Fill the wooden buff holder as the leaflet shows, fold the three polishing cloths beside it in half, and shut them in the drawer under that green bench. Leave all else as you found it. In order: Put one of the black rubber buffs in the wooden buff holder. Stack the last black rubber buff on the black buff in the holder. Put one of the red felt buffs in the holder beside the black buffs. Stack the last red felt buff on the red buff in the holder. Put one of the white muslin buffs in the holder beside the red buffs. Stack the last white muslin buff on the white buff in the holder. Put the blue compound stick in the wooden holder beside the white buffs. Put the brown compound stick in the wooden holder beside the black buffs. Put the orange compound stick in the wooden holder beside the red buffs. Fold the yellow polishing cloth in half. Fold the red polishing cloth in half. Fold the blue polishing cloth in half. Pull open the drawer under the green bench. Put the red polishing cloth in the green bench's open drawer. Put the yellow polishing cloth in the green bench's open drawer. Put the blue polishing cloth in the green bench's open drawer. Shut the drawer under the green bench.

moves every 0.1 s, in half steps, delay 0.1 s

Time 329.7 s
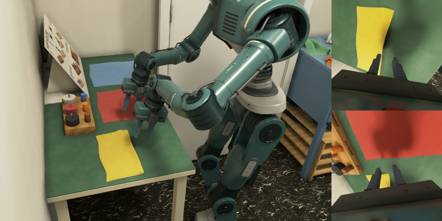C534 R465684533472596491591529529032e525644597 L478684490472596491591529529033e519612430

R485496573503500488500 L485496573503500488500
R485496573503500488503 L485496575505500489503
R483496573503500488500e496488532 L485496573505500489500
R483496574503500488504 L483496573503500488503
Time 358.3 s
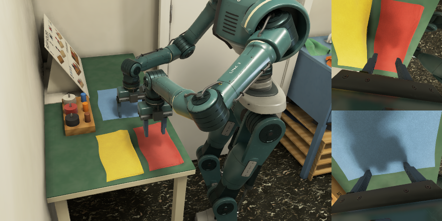C534 R468697538499600501596500529090e520642592 L491680486500600500595500530051e525609421

R509504473
R507504479
R506504485
R505504489
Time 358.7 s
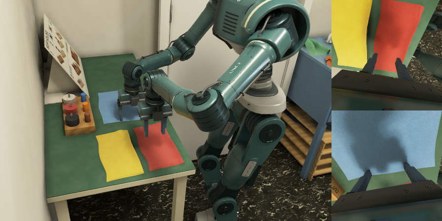C534 R469697534499600500596500529090e519642589 L491680486500600500595500530051e525609421

hold
hold
hold
R502498496 L492502499
R502490496 L484506500
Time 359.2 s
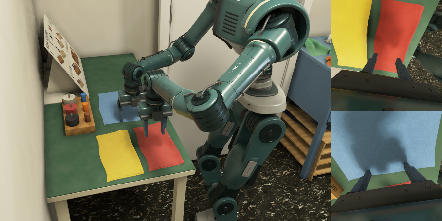C534 R470697533499600500596500529090e520642589 L491680486500600500595500530051e525609421

R502478498 L476508501
R500470502498500498497 L471508505e484496514
R497464510 L468508516
R493464521500498498495 L466508532500500502500
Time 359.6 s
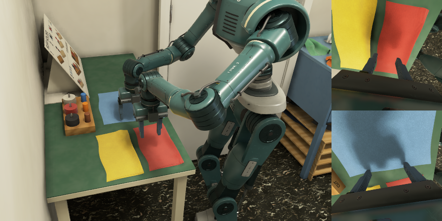C534 R470692533500600499596500530087e519641590 L486681486501600500595500530051e521609425

R487474537 L470506549
R483486554500500500494 L475502559
R482494562 L478502564
R482498562500500500495 L480502566
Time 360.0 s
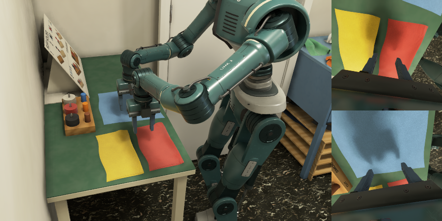C534 R467687542501600499595500530076e518640598 L480683497500600500595500530051e515611435

R483500560 L480500566
R483498560500500500494 L480500566
R482498562 L480502566
R482498564500500500495 L480502566
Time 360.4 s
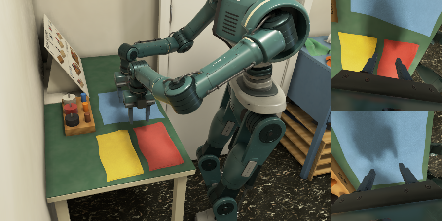C534 R463686555500600499595500530065e519638606 L475683511500600500595500530051e509613449

R482498562 L480502566
R483498560500500500494 L480502566
R482498562 L480500566
R482500562500500500496 L480502564
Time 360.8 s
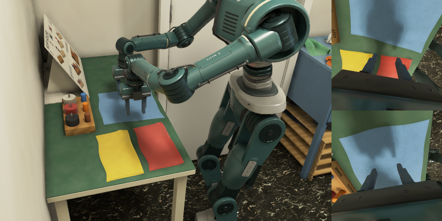C534 R459686569501600499595500530054e520635614 L471683526500600500595500530051e506613464

R486502553 L483508556
R487506543 L487514543
R493514525 L491522523
R497522512 L497526508
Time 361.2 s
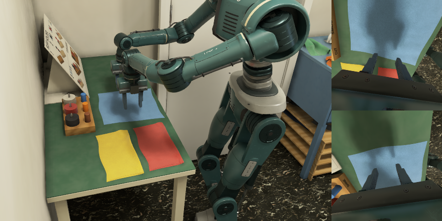C534 R456687580501600499595500530050e520633618 L467685537500600500595500530051e506613476

R500520504 L500522502
R500514500 L500514500
L500508502
hold
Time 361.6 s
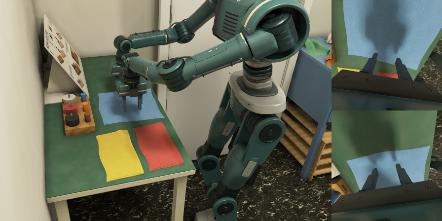C534 R456691580501600499595499531050e521634618 L467690537500600500595500530051e507615477

R500500500 L500500500
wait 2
R500502500 L500502500
R500506500 L500506500
R500510500 L500510500
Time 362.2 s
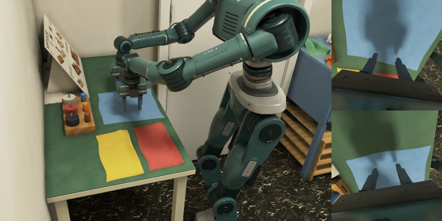C534 R456691580501600499595500530050e521634618 L467690537500600500595500530051e507615477

R502512502500502500500 L500514500
R502514502 L500516500
R502516502502500502500 L500518500
R502514500502500502500 L500518500
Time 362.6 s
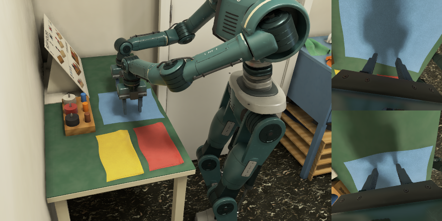C534 R456694581501600499596500530050e522635618 L467693537500600500595500530051e508616479

R502512500 L500514500
R502508500 L500508500
R500506500 L500506500
hold
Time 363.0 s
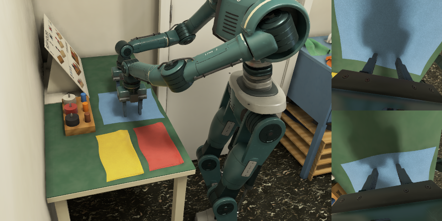C534 R457696581500600500596500530050e522635617 L467696537500600500595500530051e509617480

L500502500502498498500
hold
L500500500500500500500
hold
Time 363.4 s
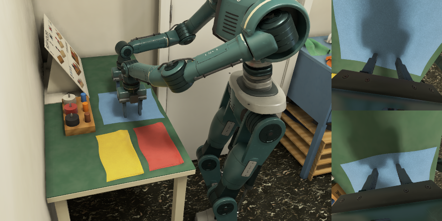C534 R457696581500600500596500530050e522635617 L467696537500600501595499531051e509617480

R500502500 L500502500
R500506500 L500504500
R500508500 L500506500
R502508500 L500506500
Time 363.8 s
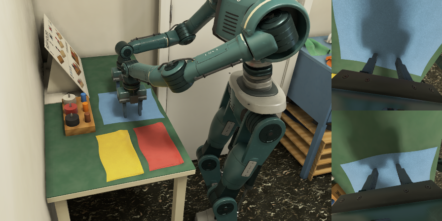C534 R457697581500600500596500530050e522635617 L467697537500600500595500530051e509617480

R502508500 L500506500
L500508500
L500508500500500500497
hold
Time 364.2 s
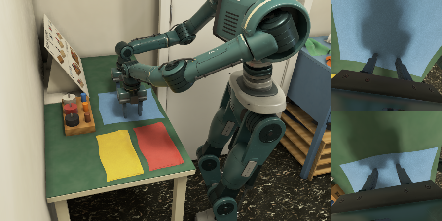C534 R457697581500600500596500530050e522635617 L467697537500600500595500530051e509617480

hold
hold
hold
R500508500500500500494 L500506500500500498496
hold
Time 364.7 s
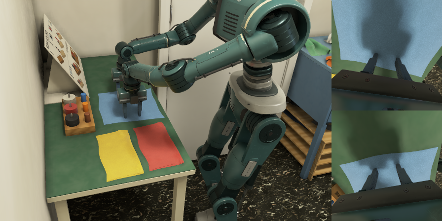C534 R457697581500600500596500530050e522635617 L467697537499600500595501530045e509617481

R502508500500500500494 L502506500
hold
hold
R500506500
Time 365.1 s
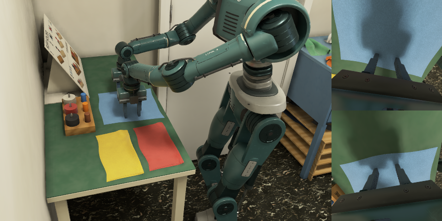C534 R457697581500600500596500530045e522635617 L467697537499600500595501530045e509617481

hold
R500508500
R500508502500500500494 L502506500502500498494
hold
R500506500 L502506500500500498500
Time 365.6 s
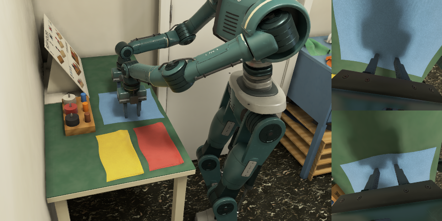C534 R457697581500600500596500530040e522635617 L467697537499600500595500530039e509617480

hold
R502508500500500500495 L502508500500500498495
hold
L504506500
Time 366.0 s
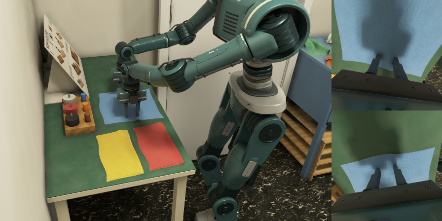C534 R457697581500600500596500529035e522635617 L467697537499600500595501530035e509617481

R500506500
R500506500498500500494 L502506500500500498494
hold
R502508500500500500500
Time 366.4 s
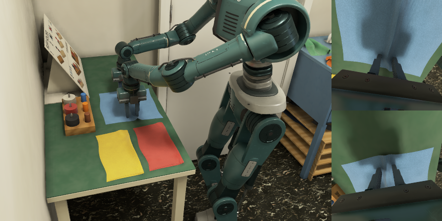C534 R457697581500600500596500529029e522635617 L467697537499600500595500530029e509617481

hold
R500508500500500500495 L504508500500500498495
hold
R500506500
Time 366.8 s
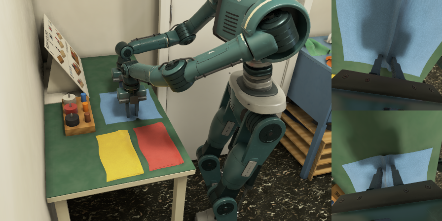C534 R457697581500600500596500529025e522635617 L467697537499600500595501530025e509617481

hold
R500508500500500500494 L502506500500500498494
hold
hold
R500506500
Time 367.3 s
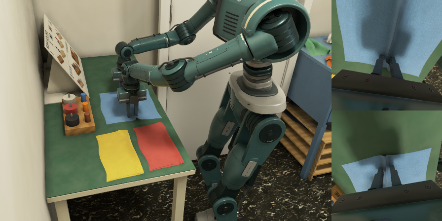C534 R457697581500600500596500529019e522635617 L467697537500600500595500530019e509617481

R500506500500500500495 L502508498502498498495
hold
R500508500 L502506498500500498500
hold
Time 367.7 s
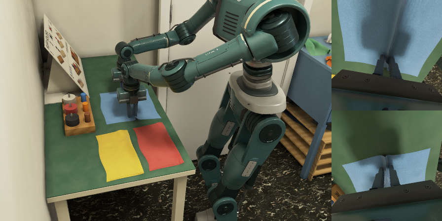C534 R457697581500600500596500529015e522635617 L467697537500600500595500530015e509617481

R500508500500500500494 L502508498500500500494
hold
R500506500500500500497 L504506498500500498497
hold
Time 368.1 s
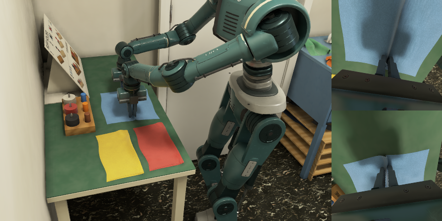C534 R457697581500600500596500529003e522635617 L467697537499600501595500530003e509617480

R500508502500500500497 L500508498500500498497
hold
L500506498
hold
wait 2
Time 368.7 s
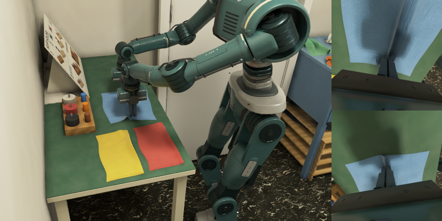C534 R457697581499600500596501529002e522635617 L467697537500600501595500530002e509617480

R502506502
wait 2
R502502502 L500502498
R500496500 L500496498498500502500
R500488500500498500500 L500488498
R498480500498498502500 L500480498
R498474500498500504500 L500474498500500502500
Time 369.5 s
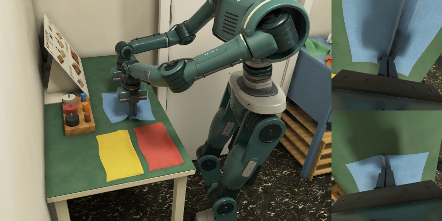C534 R457695581499600500595501530002e522635618 L467695537499600500595501530002e508616479

R498468500 L502470498500500504500
R498462500500500504500 L502464498498500504500
R496458500500500504500 L500458498498500504500
R496458500500500504500 L500456496498500504500
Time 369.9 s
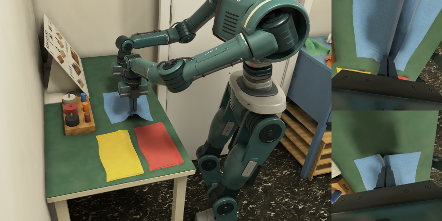C534 R456688580496600499595504530002e522634620 L467688537497600499595504530002e506614475

R496458500500500504500 L502456498498500504500
R498458500500500504500 L502458498498500504500
R496456500498500504500 L500458498498500504500
R496456500498498504500 L502458498498500504500
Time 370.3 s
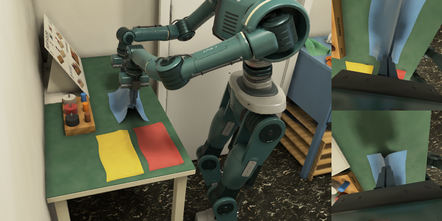C534 R456678580493600498595507530002e521632622 L468678537493600498595507530002e504609472

R494458497499498506500 L500458496498500504500
R489460491499500510500 L495460489497500510500
R484466484496500514500 L488466480494500515500
R480478479494500517500 L483480476492500517500
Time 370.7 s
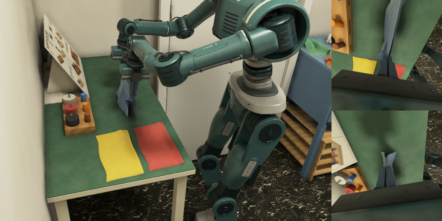C534 R454670578488599496594513530002e520630623 L467669536487599496595513530002e502605468

R479490477493500521500 L479490475492500519500
R480498479496500520500 L483496478494500517500
R484498482496502514500 L486498480494500513500
R488498486497502510500 L490500485497500510500
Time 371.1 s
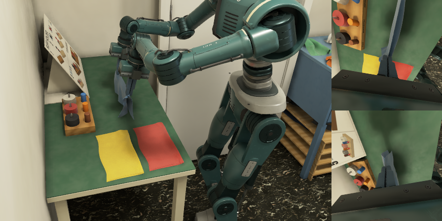C534 R450667574475596492592526529002e522631623 L463667531474596492592527529002e502603465

R491500493499500508500 L491500489497500506500
hold
R498502502500500502500
R500502502
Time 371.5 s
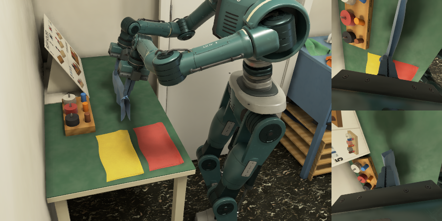C534 R449667572471595490591531529002e522632623 L462667529471595491591530528002e502603464

hold
hold
hold
hold
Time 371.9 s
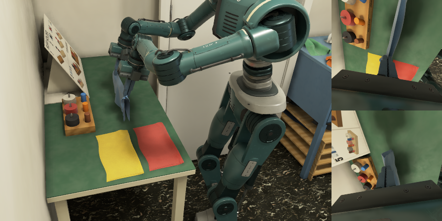C534 R449667572471595490591531529002e522632623 L462667529471595491591530528002e502603464

hold
hold
hold
hold
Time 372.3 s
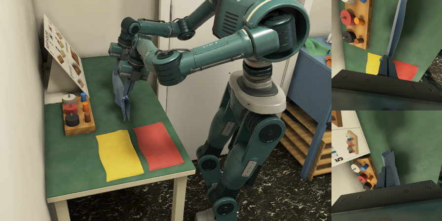C534 R449667572471595490591531529002e522632623 L462667529471595491591530528002e502603464

hold
hold
hold
R502504504 L504504500
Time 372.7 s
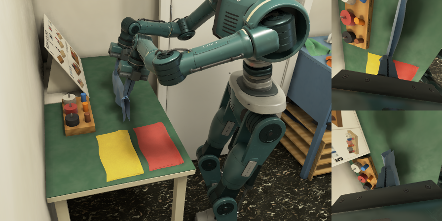C534 R449667572471595490591531529002e522632623 L462667529471595491591530528002e502603464

R503508504 L506508501
R507512505 L510510503500500502500
R511514507 L512514503
R513516508502500500500 L516516504
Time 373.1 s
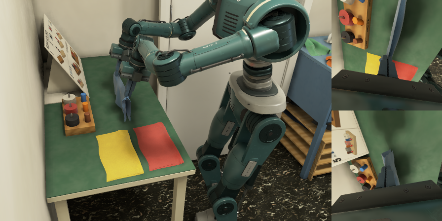C534 R450669573471595490591531529002e524632624 L463668530470595491591531529002e502604464

R517518508 L520520504
R521524509502502500500 L521524507
R523526511 L525526507
R525526511 L527526507
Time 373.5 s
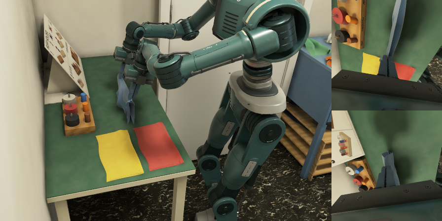C534 R455673574471595491591531528002e528633626 L468673531470595491591531528002e503607465

R525524511 L527526507
R525526511502500500500 L527526507
R525526511e527508509 L527524507
R525526511 L527526507
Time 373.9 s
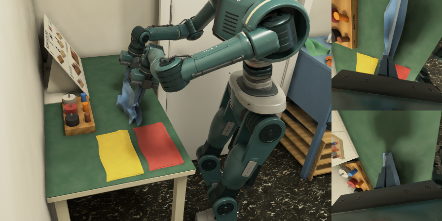C534 R460678576471595491591531529002e533634628 L473678533470595491591532528002e504610466

R525524511 L527526507
R525524511 L527524507
R525526511 L527524507
R525526511 L529526508
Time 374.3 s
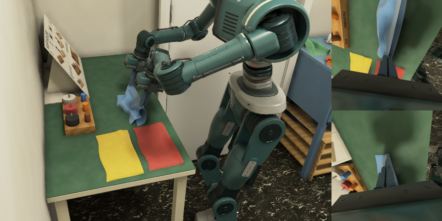C534 R465683577471595491591531529002e539635631 L478683535470595491591532528002e506613468

R527524511 L529526508
R527524511 L529526508
R527524511 L529524508
R525524511 L529524508
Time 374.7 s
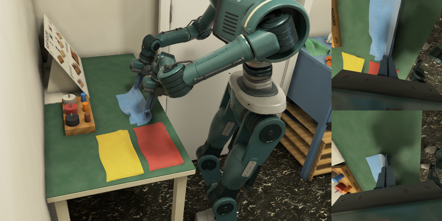C534 R471688579471595491591531529002e544634633 L484688537470595491591532528002e508616470

R525524511 L529524508
R523522511 L526522505
R519518510 L522518505
R515514510 L518516504
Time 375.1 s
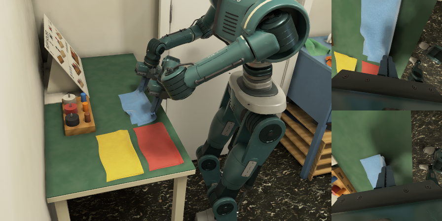C534 R476692581471595491591531529002e548634635 L489692538470595491591532528002e509619471

R511512507 L514512502
R507508507 L510510501
R505506505 L508506501
hold
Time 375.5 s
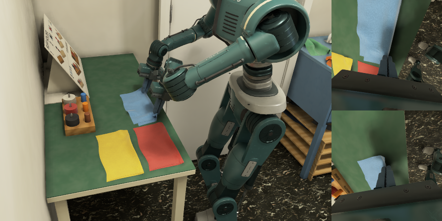C534 R478693581471595491591531529002e550633636 L491693539470595491591532528002e510620472

hold
R500502504 L502504498
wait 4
R500500500500500500500 L500500500500500500500
hold
hold
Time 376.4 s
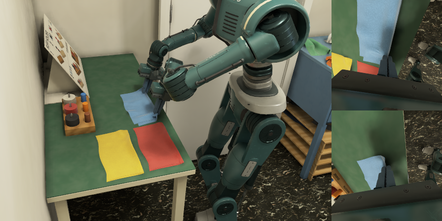C534 R478693581471595490591530529002e550633636 L491694539470595491591531528002e510620472

hold
R500500500 L500500500
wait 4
R500500500500500500516 L500500500500500500516
hold
hold
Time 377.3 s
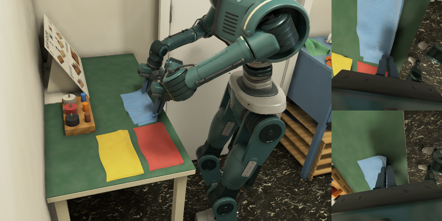C534 R478693581471595491591530529013e550633636 L491694539470595491591531528016e510620472

hold
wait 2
R500500502 L504494500500500498500
R502498504502500500500 L508486501498498496500
R502494504 L510474501498498496500
